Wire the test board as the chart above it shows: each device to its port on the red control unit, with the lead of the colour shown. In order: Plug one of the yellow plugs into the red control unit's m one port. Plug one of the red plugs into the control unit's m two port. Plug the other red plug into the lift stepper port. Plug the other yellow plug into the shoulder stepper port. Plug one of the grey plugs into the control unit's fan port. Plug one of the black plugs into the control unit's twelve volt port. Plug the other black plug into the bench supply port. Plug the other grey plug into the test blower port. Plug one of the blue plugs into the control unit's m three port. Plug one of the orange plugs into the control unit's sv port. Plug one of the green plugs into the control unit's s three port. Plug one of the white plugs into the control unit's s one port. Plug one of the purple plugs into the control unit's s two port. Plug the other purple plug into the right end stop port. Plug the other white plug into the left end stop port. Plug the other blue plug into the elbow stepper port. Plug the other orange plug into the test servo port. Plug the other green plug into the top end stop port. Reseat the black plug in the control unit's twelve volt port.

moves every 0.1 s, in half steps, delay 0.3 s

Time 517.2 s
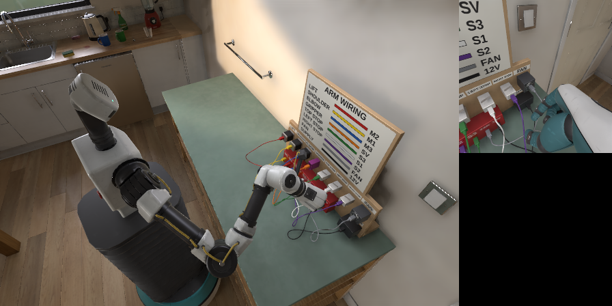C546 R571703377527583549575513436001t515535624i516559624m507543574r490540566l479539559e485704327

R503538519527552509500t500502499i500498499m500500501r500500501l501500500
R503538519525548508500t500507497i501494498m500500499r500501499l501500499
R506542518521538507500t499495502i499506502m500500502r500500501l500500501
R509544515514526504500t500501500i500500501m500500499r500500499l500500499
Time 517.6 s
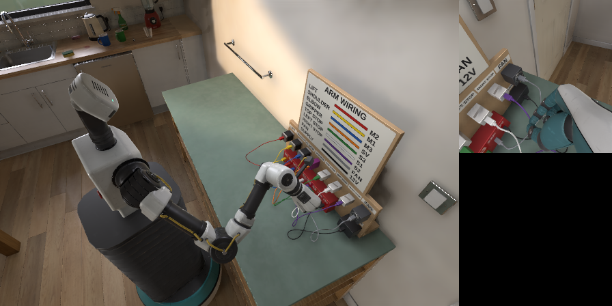C546 R572710380540576552550530419000t516541622i517553623m506543572r490540565l479539558e484714342

R512550512t500498501i500503501m500500497r500500497l500500498
R515550511503504499500t500496501i499503501m500500501r500500501l500500501
R517552511
R517548511498500499500i499503501m500500502r500500502l500500502
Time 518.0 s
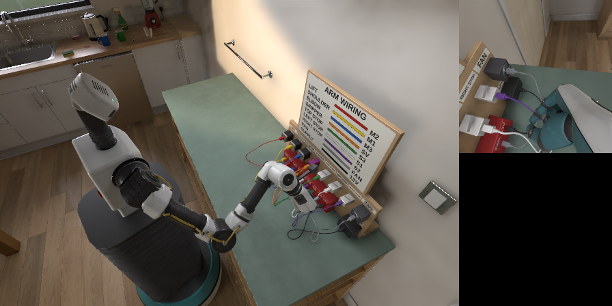C546 R575720384548571551532540414000t515540623i517555624m506543572r490540564l479539558e482719351

R514542513m500500501r500500501
R513534514498498499500
R513532514498498499500
R515532515496498500500
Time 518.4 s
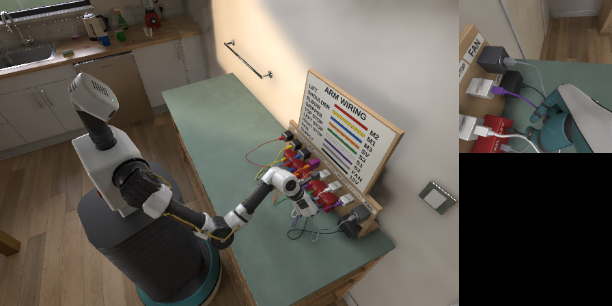C546 R579731386548572551532540414000t515535624i516558625m506543574r490540566l478539559e480721356

R514530513
R512526512498498499500
R510520508498498499500
R506512507
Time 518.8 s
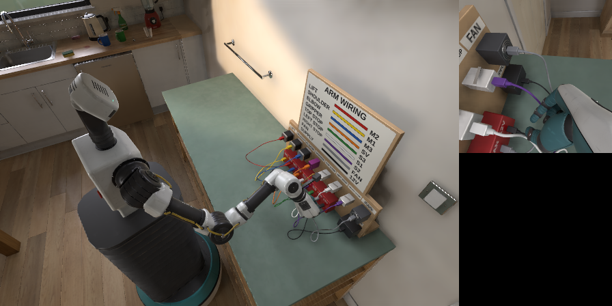C546 R582738389547573550533538414001t515535624i516559625m506543574r490540566l478539559e480722361

hold
hold
hold
hold
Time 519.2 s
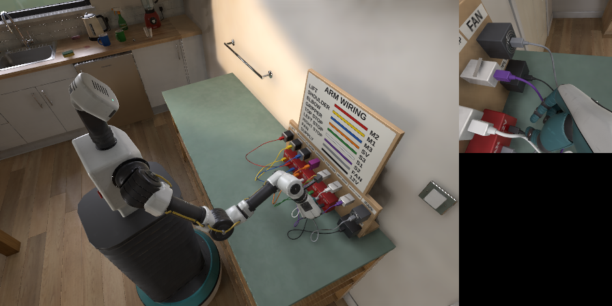C546 R584742390546573550533538414001t515535624i516559625m506543574r490540566l478539559e480722363

hold
R496496498
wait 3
R499500502498500499500t500492500i499508500
R502502505
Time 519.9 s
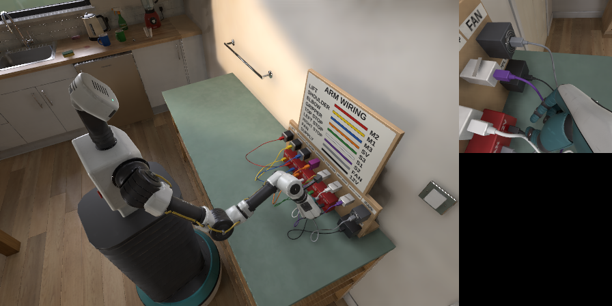C546 R584742390546573550533538414001t515535624i516559625m506543574r490540566l478539559e480722363

R504508510496498498500
R508512512494496498500
R511518515494496498500
R512518518494496498500
R512518518494496500500
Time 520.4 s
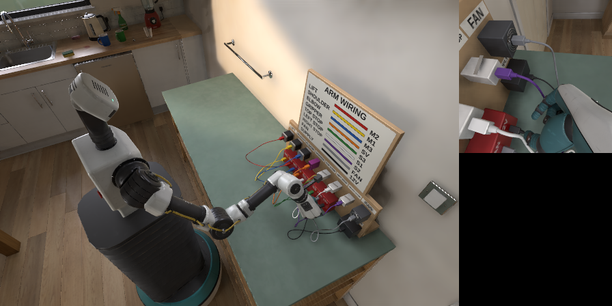C546 R586744391546574549535535413012t515528624i515566625m507543574r490540566l478539559e480722366

R513518516492498499500
R512518514493500497500
R512516514495500496500
R511514511495500496500
